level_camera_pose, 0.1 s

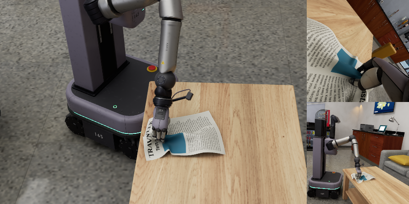R -23 1250 1206, 0 100 -1, -25 -1 -97, 4, tips 13 27 104, 13 50 105, 5 37 61, -9 34 54. Camera 1699, -3 67 74, 100 5 0
R494813551500600499475499403004t500500500i500500500m500500500r500500500

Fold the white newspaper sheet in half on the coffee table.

R494814551500600499475499403002t500501500i500498500m500500499r500500499
